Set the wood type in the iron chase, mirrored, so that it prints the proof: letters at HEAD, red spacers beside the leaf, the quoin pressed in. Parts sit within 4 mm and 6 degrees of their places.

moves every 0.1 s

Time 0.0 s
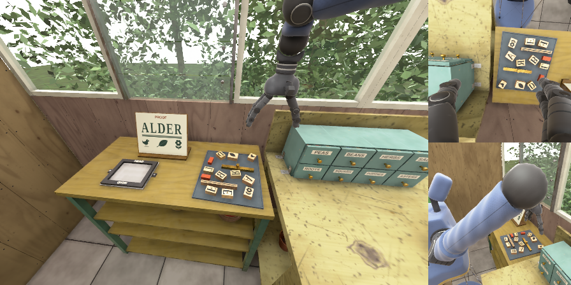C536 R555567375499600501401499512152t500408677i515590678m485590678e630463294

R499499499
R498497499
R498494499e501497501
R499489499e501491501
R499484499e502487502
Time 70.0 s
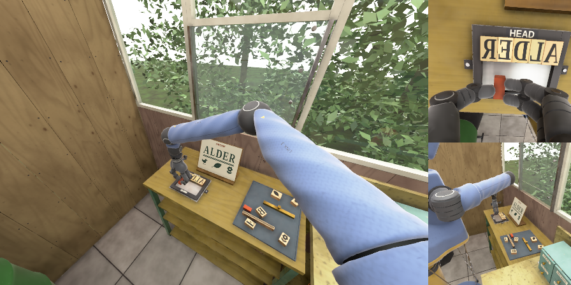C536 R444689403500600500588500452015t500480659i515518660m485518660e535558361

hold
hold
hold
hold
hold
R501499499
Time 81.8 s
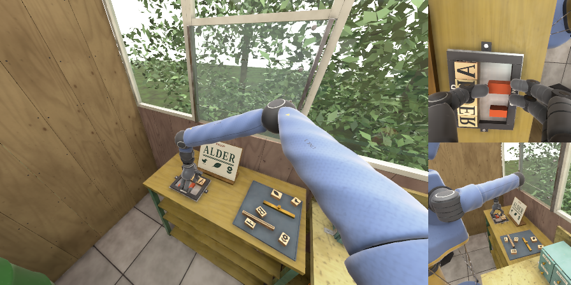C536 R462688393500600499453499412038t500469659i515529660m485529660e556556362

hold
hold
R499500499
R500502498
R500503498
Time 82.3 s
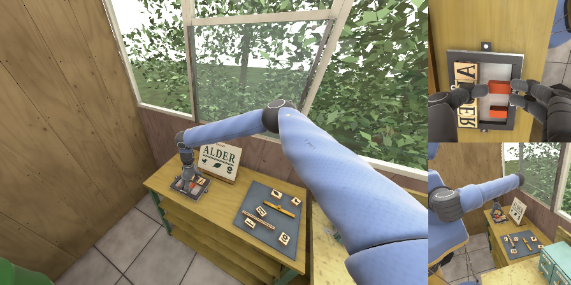C536 R462689393500600500452500412038t500469659i515529660m485529660e556557363

R500504498
R499504499
R499504499
R499504499
R499505499
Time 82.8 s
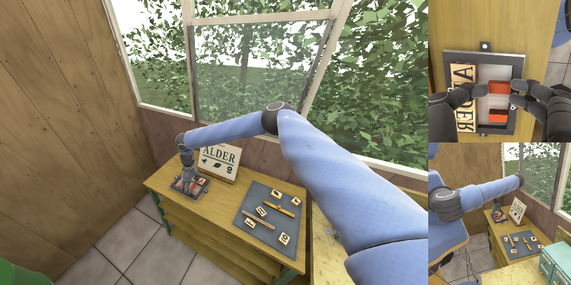C536 R462692392500600500452500412038t500469659i515529660m485529660e556559363

R499505499
R499504499
R499504499
R500504499
R499504499
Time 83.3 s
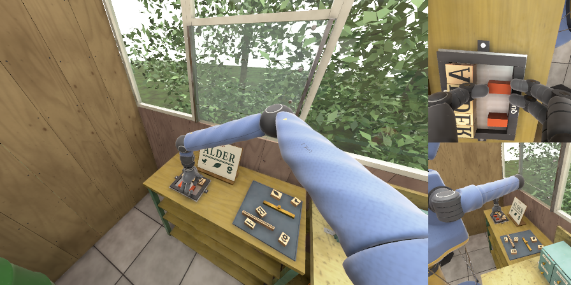C536 R462695392500600500452500412038t500469659i515529660m485529660e555561363

R498502497
R498501496
hold
R499499499
hold
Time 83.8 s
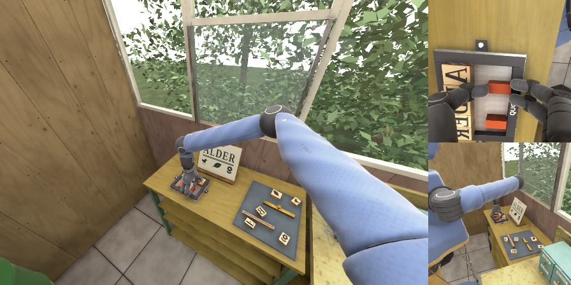C536 R462696392500600500452500412038t500469659i515529660m485529660e555561363

hold
Ri500496499
R499498499t500502499i500498500m500498500
Rt500499500i500501500m500501500
R500496499t500498500i500502500m500502500
R501488499t500496500i500504500m500504500
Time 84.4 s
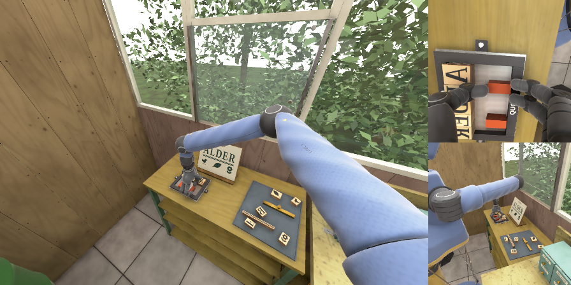C536 R462695392500600500452500412039t500468659i515529661m485529660e555561363

R504478499i500504500m500504500
R519472498e522480500
R535471497500501500500e539478499
R550479495499502500500e549485496
R558489495499502500500e554490494
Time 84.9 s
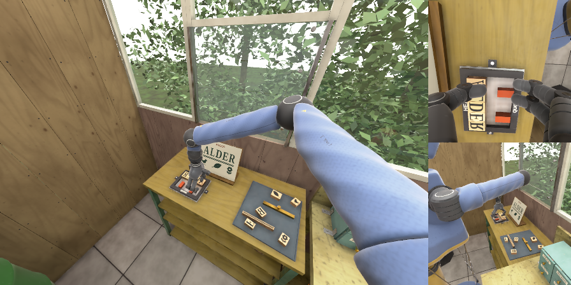C536 R476683391500600501451501413046t500465659i515533661m485533661e571551362

R560497495499502500500e557494491
R560497496500503500500e553494489
R560501494e552498487
R559497495499502499500e551495485
R559500494499503499500e552499482
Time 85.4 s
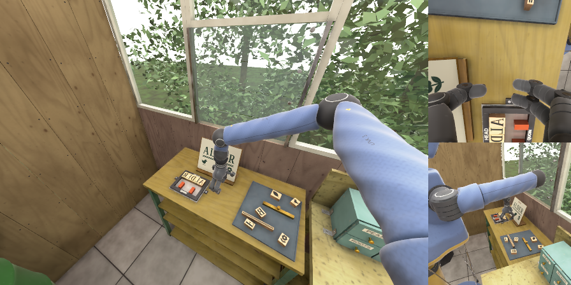C536 R510684388499600500448500415046t500465659i515533661m485533661e601549354

R559499495e550498480
R560499495500502500500e550496477
R559499495500503500500e547496476
R559499495
R559498495499502499500
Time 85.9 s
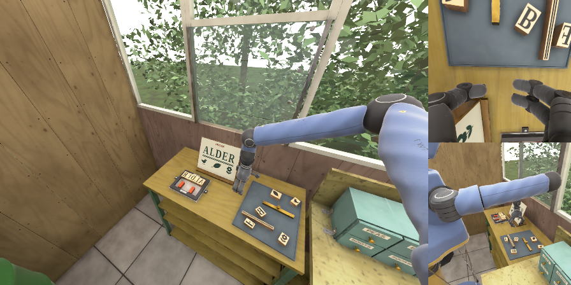C536 R543683386499600501444500417046t500465659i515533661m485533661e628546341

R559499494499503499500e541497472
R559499495
R559499495500502499500
R559500495500503499500e537499468
R556503495e531501471
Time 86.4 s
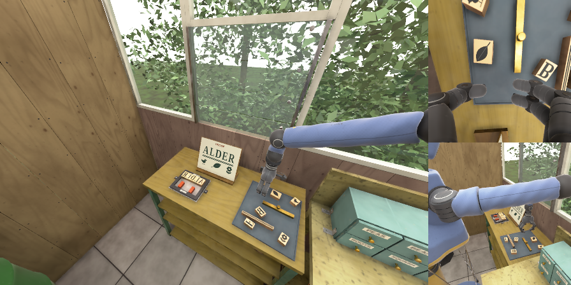C536 R576683383500600500440500420046t500465659i515533661m485533661e650544324

R549507496500502500500e528505473
R534511497e516508484
R520513498
R508509499
hold
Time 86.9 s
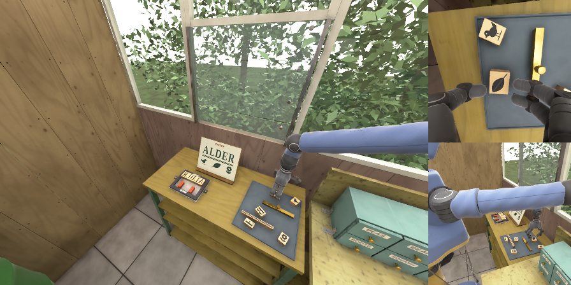C536 R593689382499600500439500421046t500465659i515533661m485533661e659546315

hold
hold
hold
R499505499e501514500
R499512500e504525498
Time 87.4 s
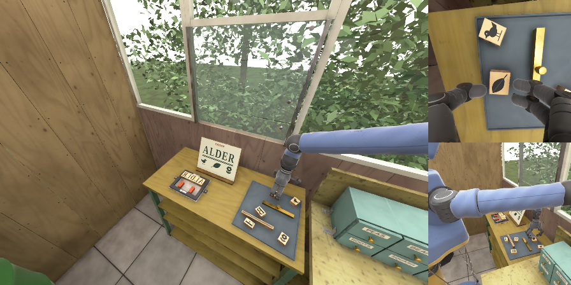C536 R594690382500600500439500421046t500465659i515533661m485533661e659548315

R499513500e501522500
R499510499
R498506499
R499503499
R499501499
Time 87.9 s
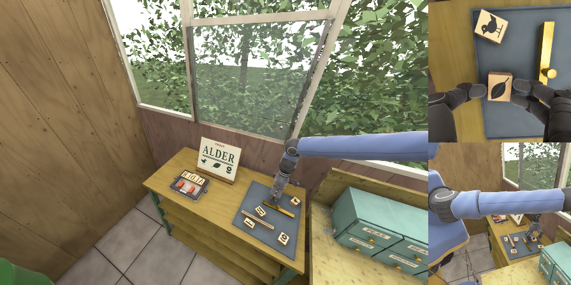C536 R594695382500600500439500421046t500465659i515533661m485533661e659554315

hold
hold
Rt500503500i500495500m500495500
Rt500504500
Ri500494500m500494500
Rt500506500i500494500m500494500
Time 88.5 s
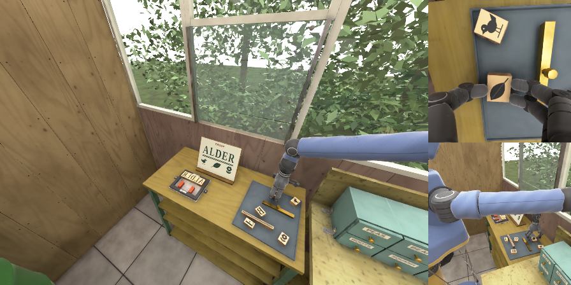C536 R594696382500600500439500421039t500468659i515529661m485529661e659555315

Rt500501499i500499499m500499499
Rt500503498i500498499m500499499
Rt500504497i500498498m500498498
Rt500506498i500497499m500497499
R499497499i500496499m500496499
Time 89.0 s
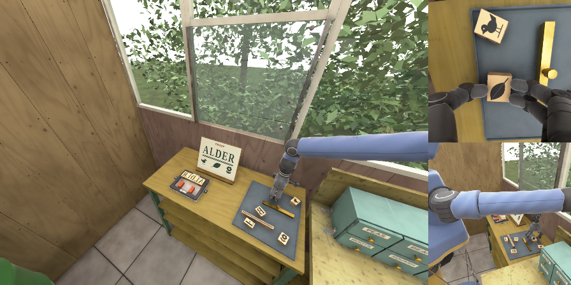C536 R594696382500600500439500421038t500468659i515528660m485528660e659555315

R499489499t500506498
R496479500i500495498m500495498
R483470501
R467468502e486484514
R452477504500498499500
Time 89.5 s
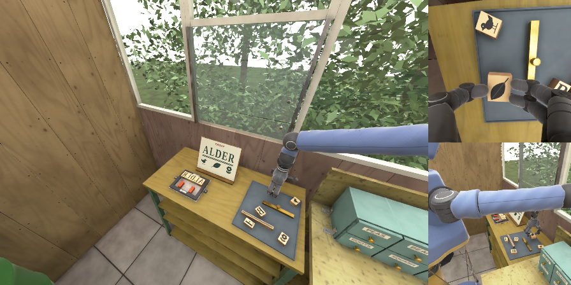C536 R586685383499600500439500421038t500468659i515528660m485528660e657549317

R443488506
R440496506499498500500
R440498506499498500500e462503533
R440498505500498500500e460501532
R440498505501498500500e458504530
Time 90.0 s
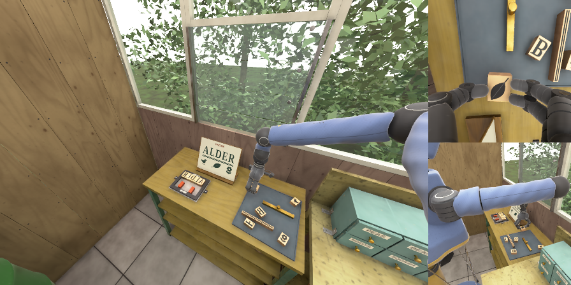C536 R555682386500600500442500419038t500468659i515528660m485528660e637549335

R440498505501498500500e457506528
R440498505500497501500e456508526
R439498506e454505525
R440500505500498501500
R440499505501498500500
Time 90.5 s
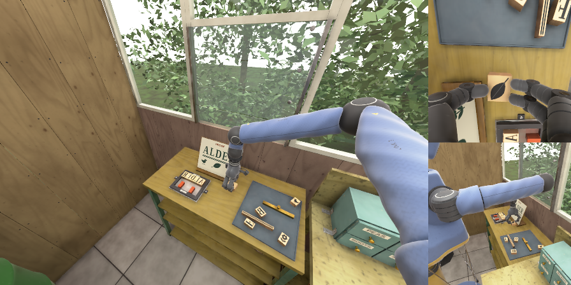C536 R522682390500600500445499416038t500468659i515528660m485528660e612551350

R440498505501498500500
R439498506e449507517
R439499506500498500500e448505516
R440499505500497500500e445506513
R440498505e447505511
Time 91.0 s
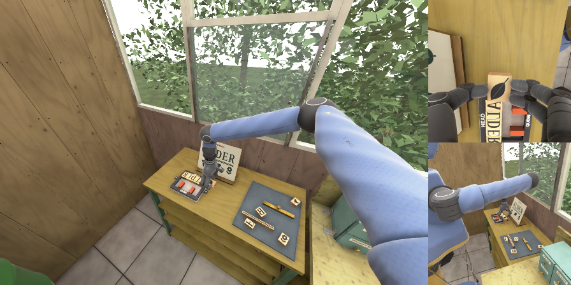C536 R489682394500600499449499414038t500468659i515528660m485528660e582554360

R440500505501498501500e446508507
R440499506501498501500
R443504504501498500500
R449505505501498500500
R464512503
